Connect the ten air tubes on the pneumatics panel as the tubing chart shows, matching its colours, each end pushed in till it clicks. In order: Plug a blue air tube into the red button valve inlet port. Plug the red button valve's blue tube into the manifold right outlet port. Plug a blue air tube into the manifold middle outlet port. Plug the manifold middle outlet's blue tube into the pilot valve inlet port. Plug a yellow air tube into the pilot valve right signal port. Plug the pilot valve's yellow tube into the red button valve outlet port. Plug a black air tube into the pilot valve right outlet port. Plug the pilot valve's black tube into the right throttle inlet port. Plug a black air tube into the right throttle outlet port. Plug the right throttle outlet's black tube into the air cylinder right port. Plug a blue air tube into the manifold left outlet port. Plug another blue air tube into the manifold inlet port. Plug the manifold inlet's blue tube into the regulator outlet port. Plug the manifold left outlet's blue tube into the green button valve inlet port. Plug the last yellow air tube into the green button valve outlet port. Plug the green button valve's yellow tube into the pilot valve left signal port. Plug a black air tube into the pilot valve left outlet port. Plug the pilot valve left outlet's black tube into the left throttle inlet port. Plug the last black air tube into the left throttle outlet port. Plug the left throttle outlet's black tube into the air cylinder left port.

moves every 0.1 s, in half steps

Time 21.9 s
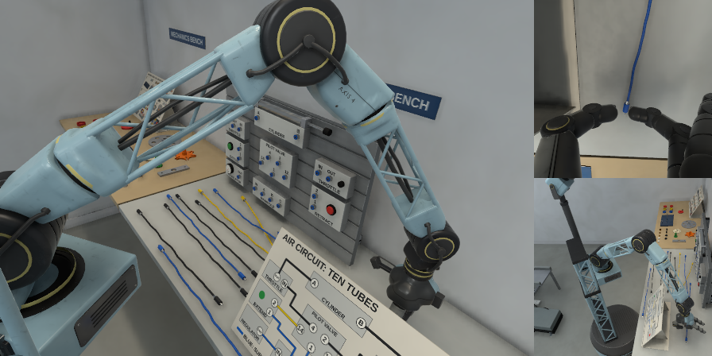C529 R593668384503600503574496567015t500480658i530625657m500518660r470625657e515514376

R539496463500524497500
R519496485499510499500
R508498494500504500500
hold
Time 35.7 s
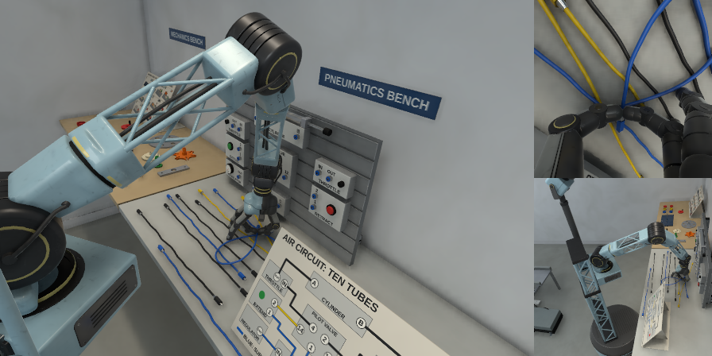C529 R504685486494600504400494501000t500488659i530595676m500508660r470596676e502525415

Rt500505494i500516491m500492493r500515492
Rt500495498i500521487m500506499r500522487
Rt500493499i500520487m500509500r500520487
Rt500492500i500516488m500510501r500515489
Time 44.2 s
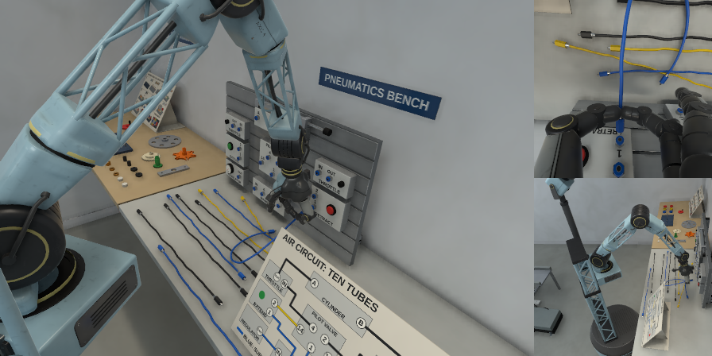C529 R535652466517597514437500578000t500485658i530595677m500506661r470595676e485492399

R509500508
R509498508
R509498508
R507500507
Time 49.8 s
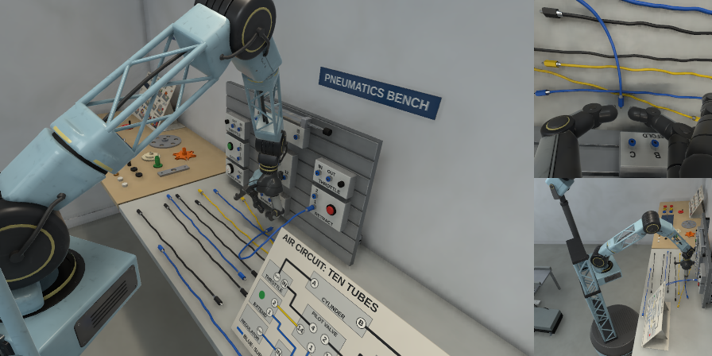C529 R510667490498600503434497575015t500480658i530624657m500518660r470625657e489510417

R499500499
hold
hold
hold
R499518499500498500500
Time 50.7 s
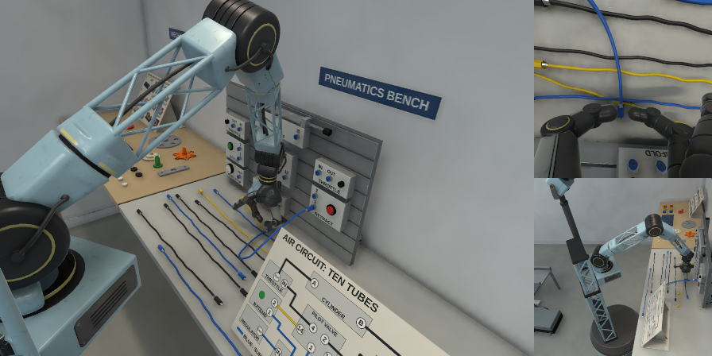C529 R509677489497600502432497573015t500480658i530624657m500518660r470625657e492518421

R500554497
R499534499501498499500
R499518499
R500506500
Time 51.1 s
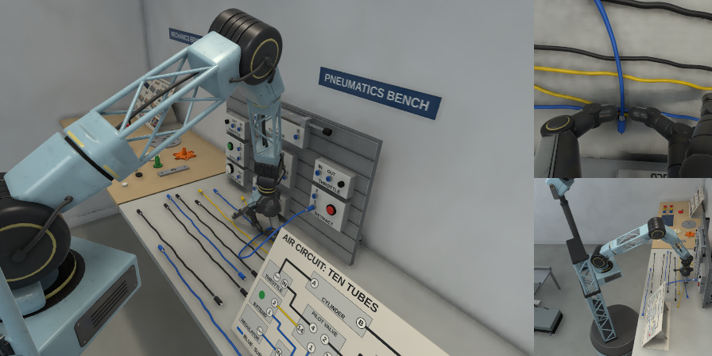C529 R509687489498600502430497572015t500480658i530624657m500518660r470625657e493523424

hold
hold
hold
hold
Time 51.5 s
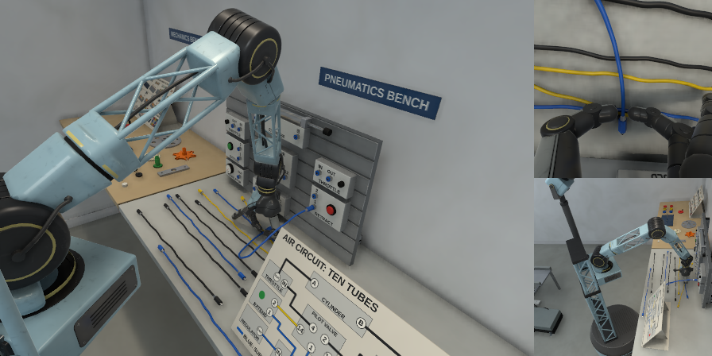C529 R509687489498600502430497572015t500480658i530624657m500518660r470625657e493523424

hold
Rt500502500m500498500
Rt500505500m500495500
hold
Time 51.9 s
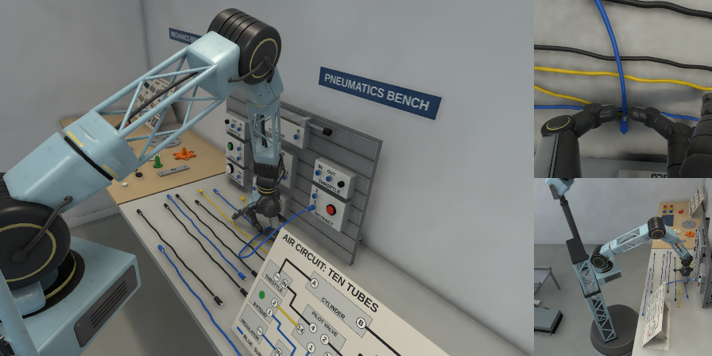C529 R509687489498600502430497572011t500481658i530624657m500516660r470625657e493523424

Rt500504500m500495500
Rt500504500m500495500
Rm500495500
Rt500504500m500495500
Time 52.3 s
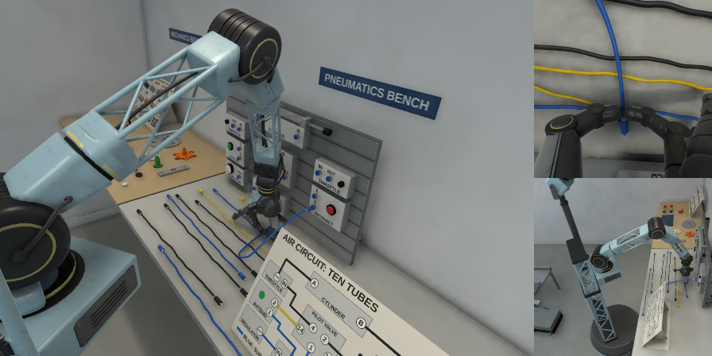C529 R509687489498600502430497572002t500485658i530624657m500510660r470625657e493523424

Rt500504500m500495500
Rt500504500m500495500
R500494500t500500499m500499499
R500484500t500507496i500497503m500489493r500498502
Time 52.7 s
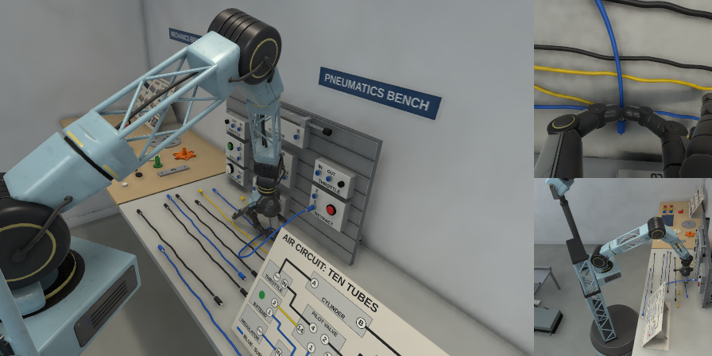C529 R509686489498600503430497572000t500486659i530624657m500508661r470625657e493523424

R499474499t500513492i500493506m500480486r500494505
R499466499t500518488i500493506m500473480r500493506
R500476500i500492506r500492506
Ri500492506r500492506
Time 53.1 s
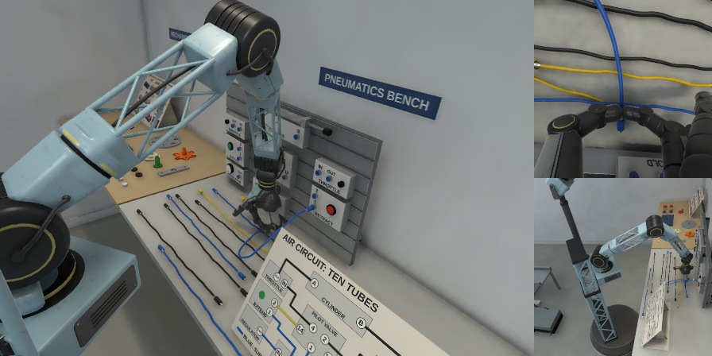C529 R509681489498600503430497572000t500487659i530617663m500507661r470618663e492519422

Ri500492506r500492506
Ri500492505r500492505
R500498500i500492505r500492505
R496490504506502500500i500493504r500492505
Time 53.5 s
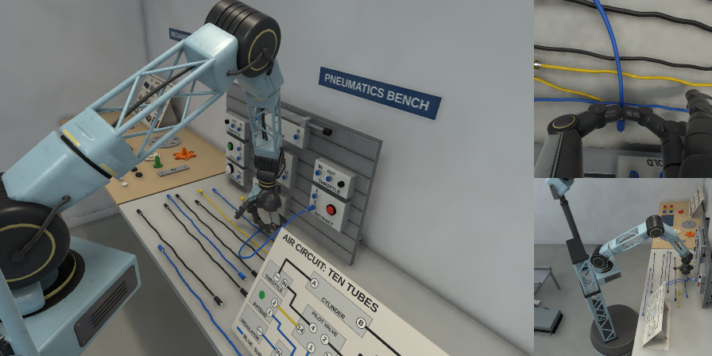C529 R509681489498600503430497572000t500487659i530608670m500507661r470608669e492519422

R492478512515504498500i500492504r500492505
R490466520528508496500
R487462526535510494500i500494503
R491470524531510496500i500495502r500499500
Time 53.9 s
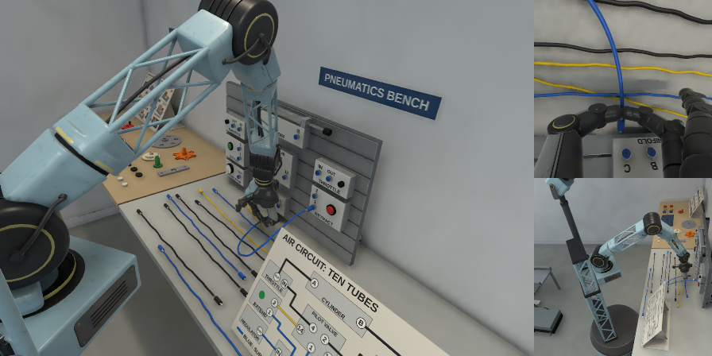C529 R507675493502598520434486574000t500487659i530599674m500507661r470600675e490511417

R495484517520506499500
R500496508510504498500m500473479r500499500
R502500504r500497501
R497500503503500500500r500496501
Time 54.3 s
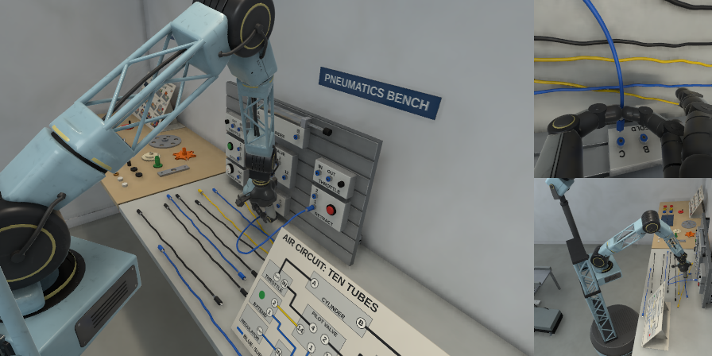C529 R507673496504595529436480574000t500487659i530595676m500507661r470598675e488509417

Rr500497501
hold
hold
hold
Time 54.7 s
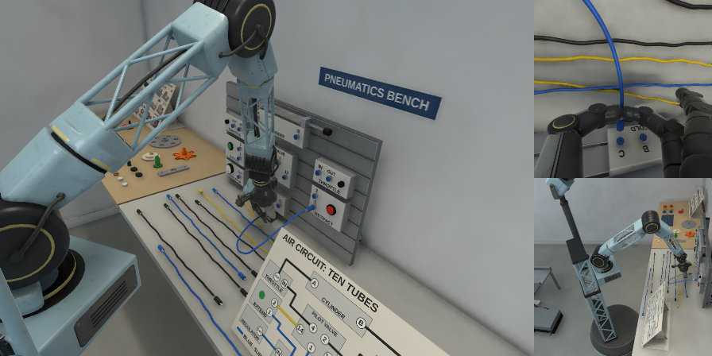C529 R507673496504595530436479574000t500487659i530595676m500507661r470595676e489509416

hold
hold
hold
R503498503
R507496507
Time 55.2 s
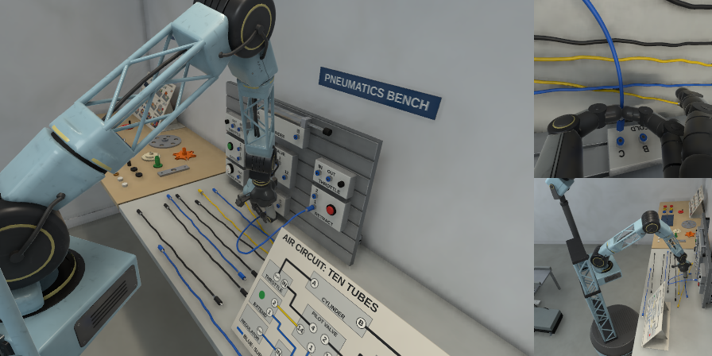C529 R507673496504595530436479574000t500487659i530595676m500507661r470595676e489509416

R509496508
R507498507
R506498505
R506496508
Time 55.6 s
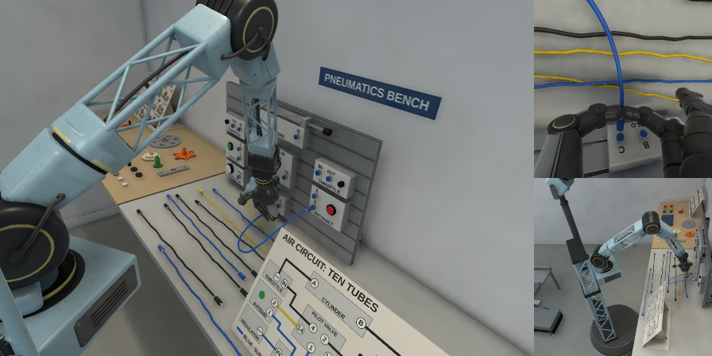C529 R509672498504595530436479574000t500487659i530595676m500507661r470595676e490510416

R507496507
R509498508
R509500508
R507502507
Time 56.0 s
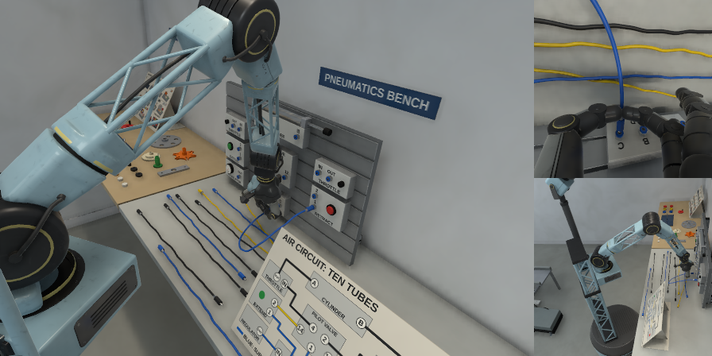C529 R511671500504595530436479574000t500487659i530595676m500507661r470595676e491511416

R506504505
R507504507
R507504507
R507502507
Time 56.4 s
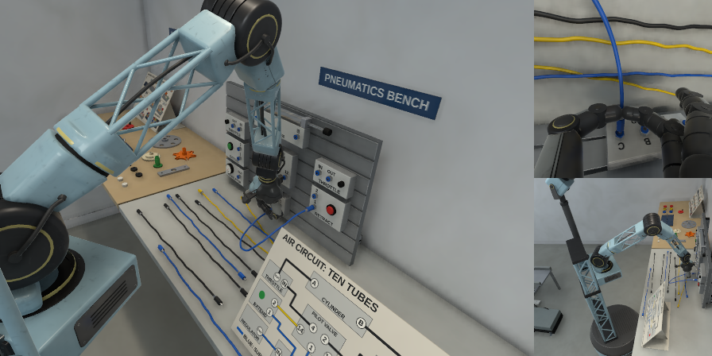C529 R512673501503595530436479574000t500487659i530595676m500507661r470595676e492513416

R509502508
R500500500
Rt500518488
R500496500
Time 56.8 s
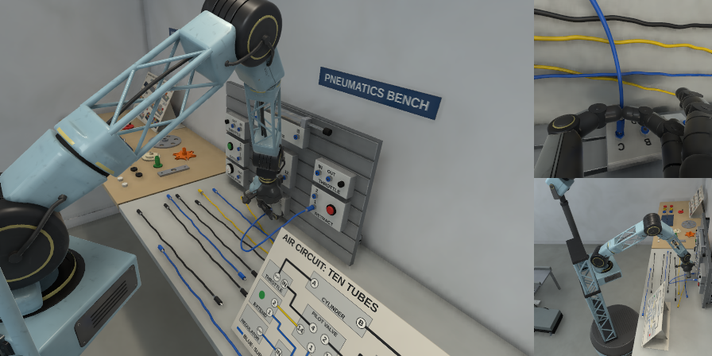C529 R512673501503595530436479574000t500487659i530595676m500507661r470595676e492513416

hold
Rm500472479
hold
hold
R503494500t500518487
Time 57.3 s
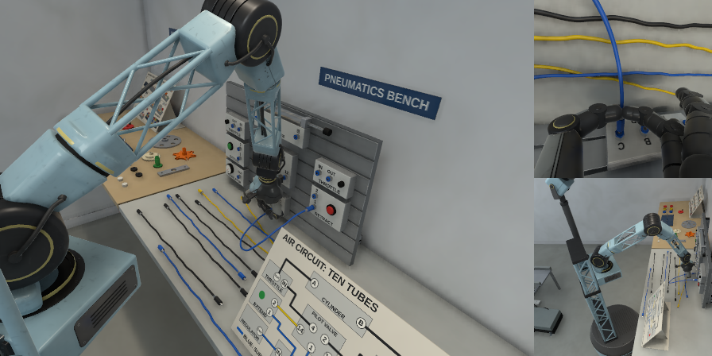C529 R512673501504595530436479574000t500487659i530595676m500507661r470595676e492513416

R507490501
R512490505
R515492511
R516492512
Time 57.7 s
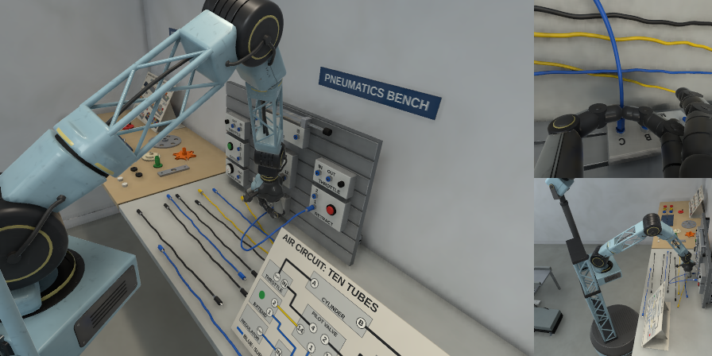C529 R513671502503595530436479574000t500487659i530595676m500507661r470595676e493512415

R516492512
R518492513
R513494512
R513498512
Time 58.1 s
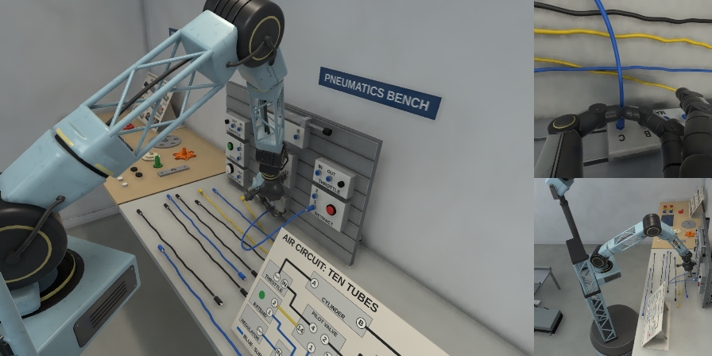C529 R514670502503595530436479574000t500487659i530595676m500507661r470595676e493513415

R515500511
R515500511
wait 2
R509500505t500517488i500502499m500474480r500502499
R500500500t500508493i500513494m500486489r500513494
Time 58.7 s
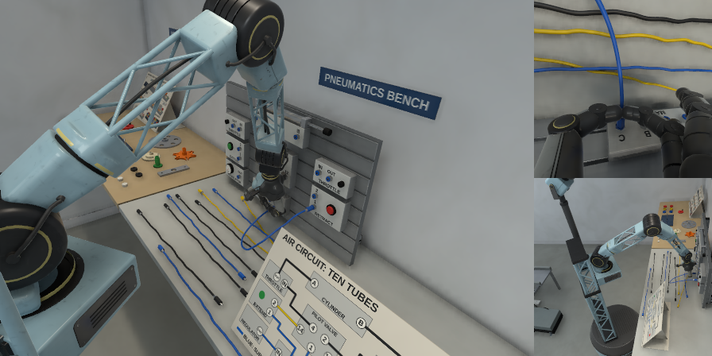C529 R514670502503595530436479574000t500487659i530595676m500507661r470595676e493512415

Rt500498497i500522487m500503496r500520489
R503500500t500493499m500510499r500521487
Rt500492500i500516489m500511499r500514489
Ri500511491m500509501r500510491
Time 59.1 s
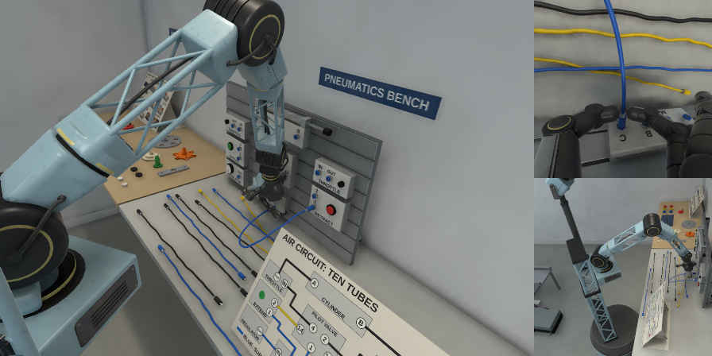C529 R514670502504595530436479574012t500481657i530619661m500517660r470619662e493512415

Rt500497501m500503501r500505496
Rr500503497
Rr500503497
Rr500505496
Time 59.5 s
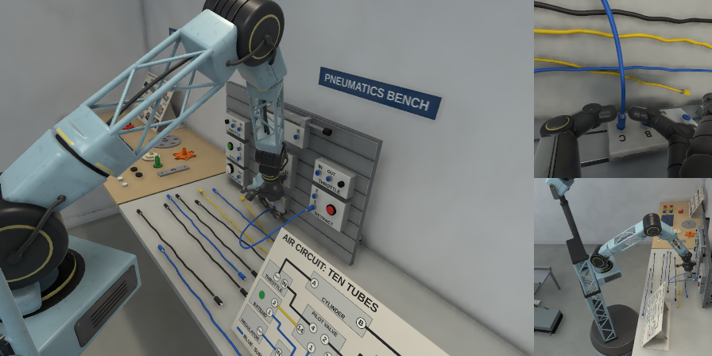C529 R514670502504595530436479574016t500479658i530624657m500518660r470618663e493512415

Rt500501500r500509492
R493488499t500497500m500503500r500508493
R483466495497498500500t500494500m500507500r500504496
R459458509496492499500t500493500m500507500
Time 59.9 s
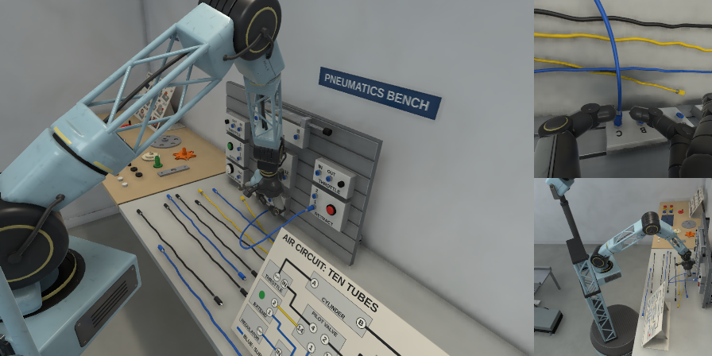C529 R511666502503596529435480573023t500476658i530624657m500522660r470624657e491509414

R431472543494484500500
R416494575492480500500
R415512588492478500500
R417516592491474498500t500499500
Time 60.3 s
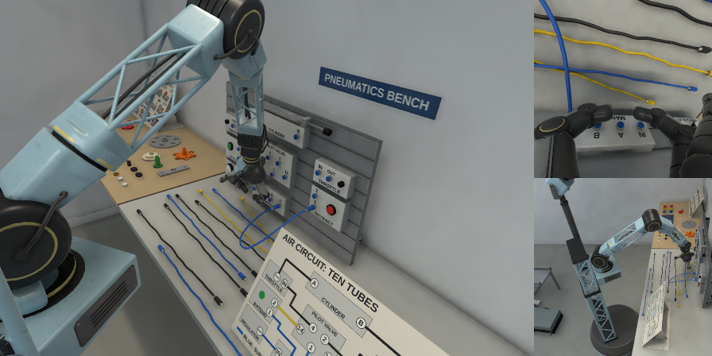C529 R494665517499597524424484563030t500473658i530624657m500525661r470625656e484511423

R418514590490468496500
R414508592490462496500
R414502592488456495500
R417500592488454492500
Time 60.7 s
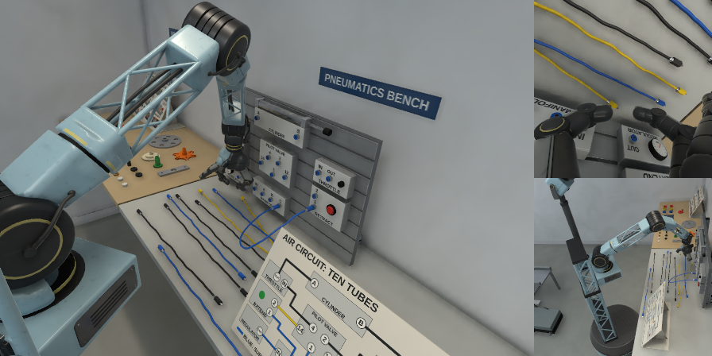C529 R477666535497599516410490542030t500472658i530624657m500525661r470625656e477522437

R417502592490456493500
R427504577493464493500
R454504550496478496500
R474500528500490497500
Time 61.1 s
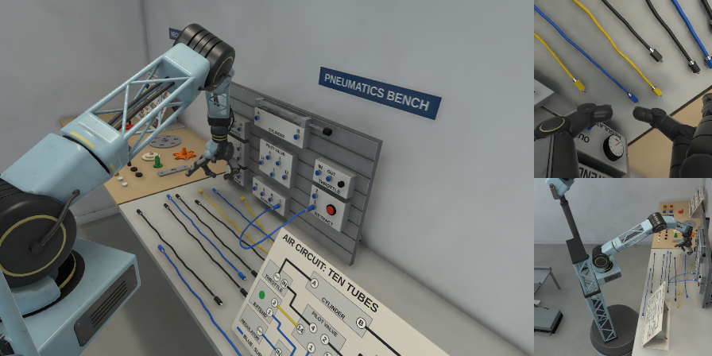C529 R462667551498600508402496517030t500472658i530624657m500525661r470625656e468534449

R491500513501496499500
R496500504
hold
hold
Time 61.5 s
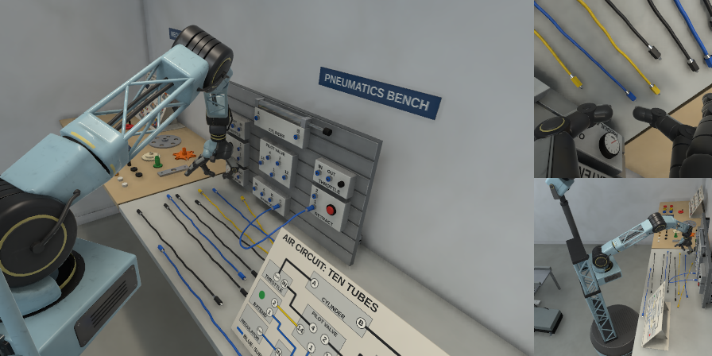C529 R461667553498600509401497516030t500472658i530624657m500525661r470625656e467535450

hold
hold
R499522499500492500500t500501500m500499499
R497544500500484500500t500503499i500499502m500495498r500498502
R496564499500478500500t500502500i500501500m500498500r500500501
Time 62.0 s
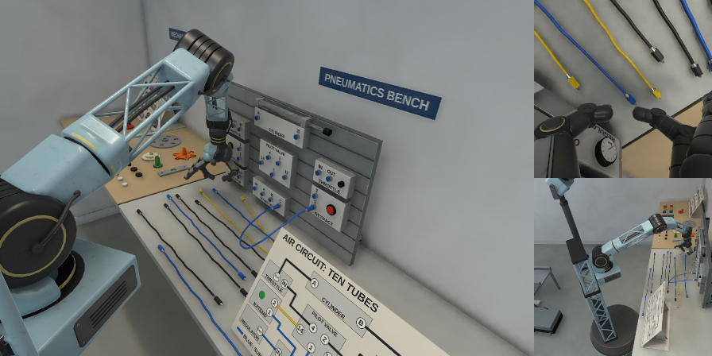C529 R461670552498600509401497512029t500473658i530624657m500525660r470625656e467538451

R496572499501476501500i500500501m500498499
R496568499501478501500t500505498i500496504m500493497r500495504
R499558499500484500500t500501500i500499500m500499500r500499500
R499538499t500502499i500499501m500497499r500501499
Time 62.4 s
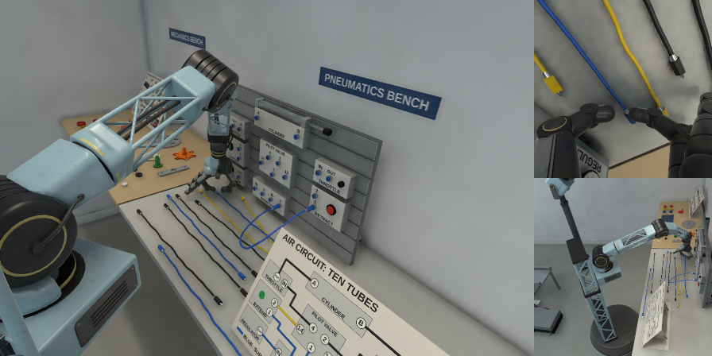C529 R460686552496600508400496494020t500476657i530622659m500519658r470619662e469549454

R499520499t500499501i500503498m500503502r500503497
R500506500503500500500
Rr500505496
Rr500507494
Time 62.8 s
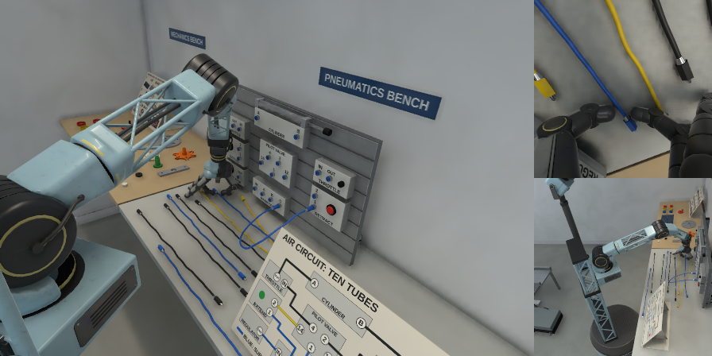C529 R460689552496600509400497493022t500476657i530624658m500521660r470618663e469550455

Rt500499501
hold
hold
R500500500t500498502
R500498500t500501501m500499500
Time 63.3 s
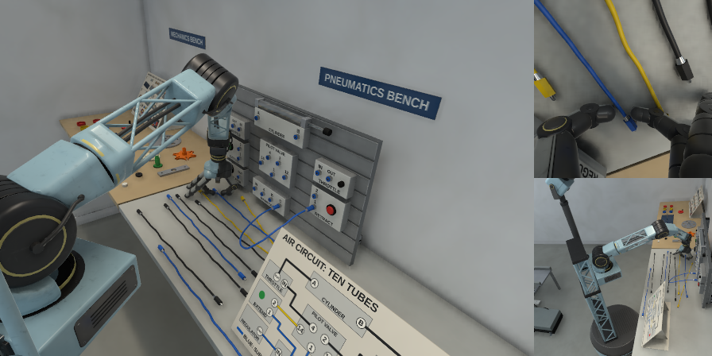C529 R460689552496600509400497493022t500476657i530624658m500522660r470624657e469550455

Rt500504501m500495500
Rt500505500
Rm500495500
Rt500504500m500495500
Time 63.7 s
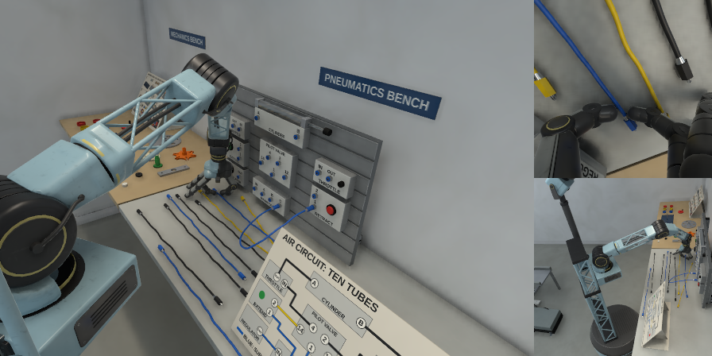C529 R460688552496600509400497493014t500480658i530624658m500517660r470624657e469550454

Rm500495500
Rt500503500m500495500
Rt500504500m500495500
Rt500504500m500495500
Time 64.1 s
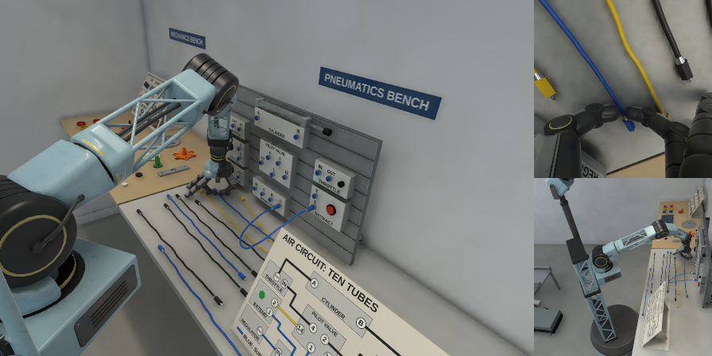C529 R460688552496600509400496493006t500483658i530624658m500512660r470624657e470550454

Rt500504500m500495500
R500500500t500505500m500494500
Rt500505499m500494499
Rt500503497i500501499m500494496
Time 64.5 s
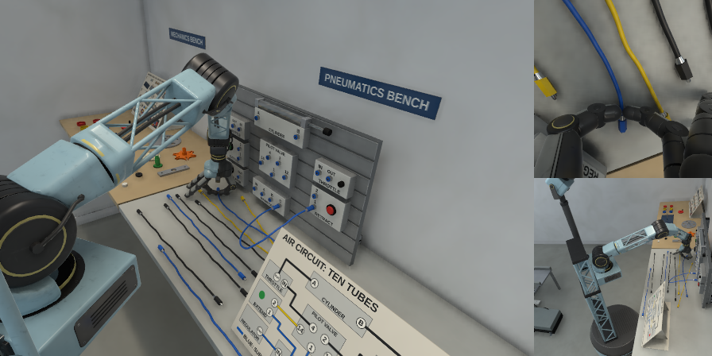C529 R460688552496600509400497493000t500486659i530624658m500509662r470624657e470550454

Rt500510493i500498502m500483489r500497502
Rt500516489i500494505m500475482r500493506
Rt500518489i500491507m500473480r500491508
R500498500t500515491i500491507m500475482r500492506
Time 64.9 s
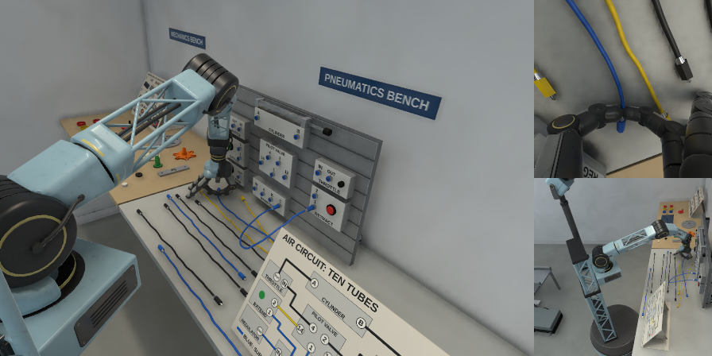C529 R460688552496600509400496493000t500487658i530617664m500508661r470616664e469550455

R500490500t500512493i500492506m500480487r500493505
R503484500t500513492m500478485r500494504
R503472500t500514491i500496503m500476483r500494504
R500466500m500475482
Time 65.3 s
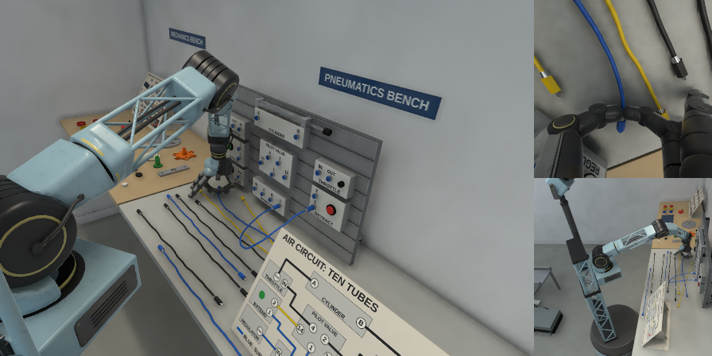C529 R460685552496600509400496493000t500488658i530609670m500508661r470608670e470548454

R499476501r500496502
Rr500498501
Rr500498501
Rr500497502
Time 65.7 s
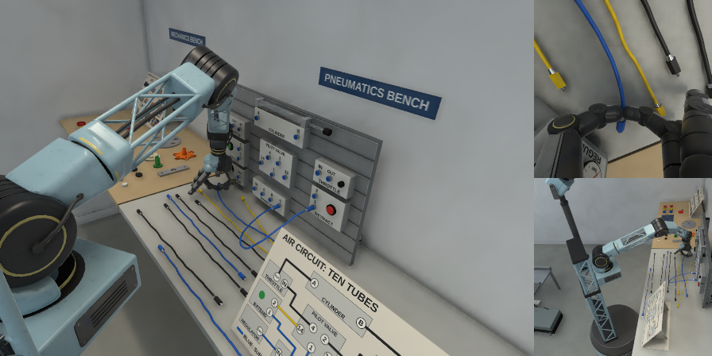C529 R460682552496600509400496493000t500488658i530608670m500508661r470603673e470546453

hold
Rr500498501
R500496500
R499474499
R496444499r500499500
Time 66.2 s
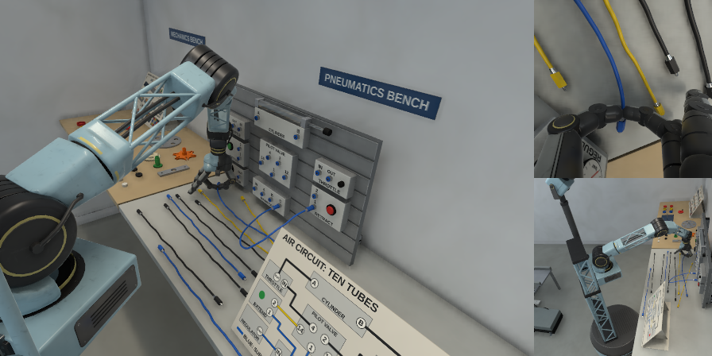C529 R460680552496600509400496493000t500488658i530608670m500508661r470601674e470544453

R486410501
R476384503r500498501e492432476
R468372503t500516489m500473480r500497501
R463370505
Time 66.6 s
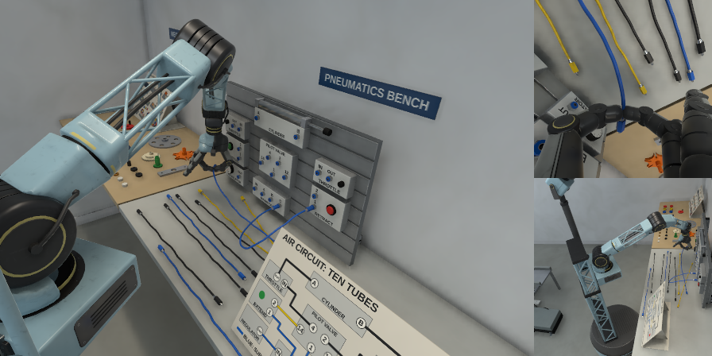C529 R455657553496599509400497493000t500488658i530608670m500508661r470599675e468529447

R459372506r500497501
R458372505r500497501
R459372503
R461372505
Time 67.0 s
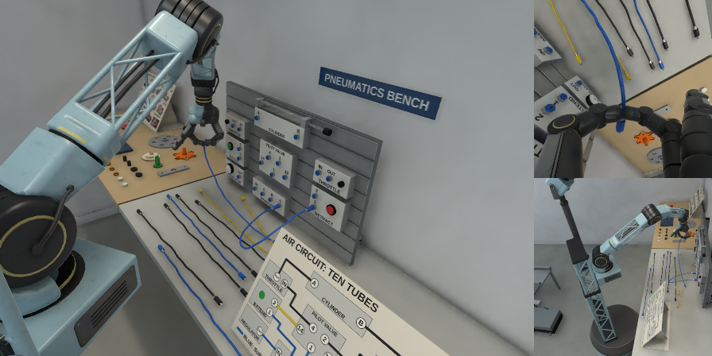C529 R446629553496599509400497493000t500488658i530608670m500508661r470595676e461514442

R461372505
R459372503e474458481
R458372505
R461374505
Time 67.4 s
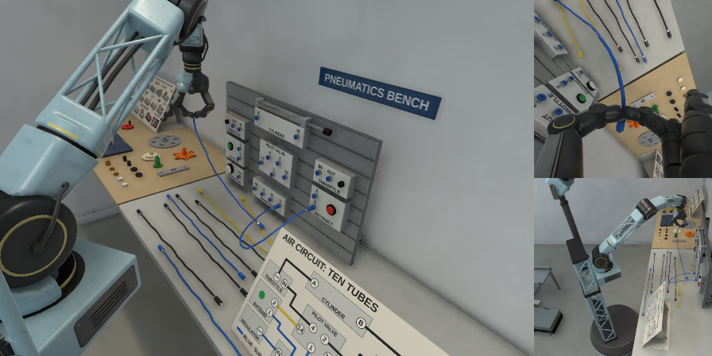C529 R437601554496599509400497493000t500488658i530608670m500508661r470594676e455504437

R459374506
R458372505
R460372502499506499500
R462378500498514496500
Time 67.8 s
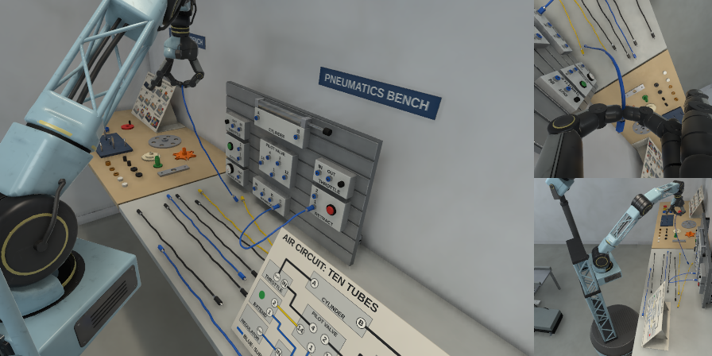C529 R430576555496599509400496494000t500488658i530608670m500508661r470594676e447497434

R469404493501532487500
R478438488502552480500t500517489
R491476483502562477500m500473480
R503508481499564477500e453492504
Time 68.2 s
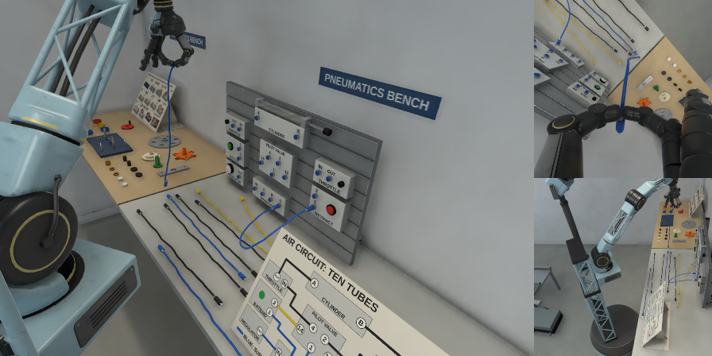C529 R424558552511599509405508529000t500486659i530608670m500507661r470594676e434491432

R516536477496564478500t500518487e464506516
R528554472493564478500e470514521
R541578464491554481500
R556596456492542485500
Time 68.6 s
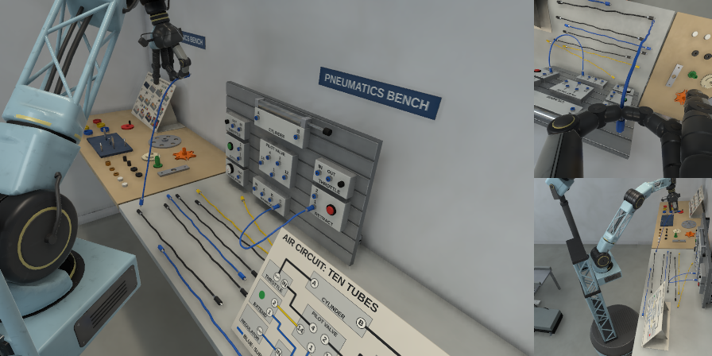C529 R430570546528596495430523567000t500486659i530608670m500507661r470594676e428493435

R567604453495524490500
R570602453497510497500
R569602454
R569604454
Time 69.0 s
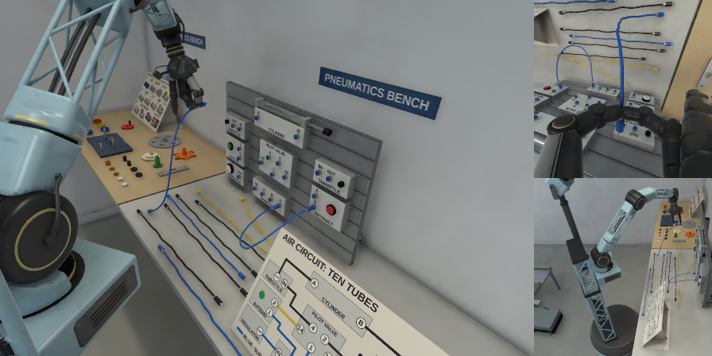C529 R443590537531595489439528574000t500486659i530608670m500507661r470594676e434492434

R569604451
R567602453e544506494
R570602456
R570602456
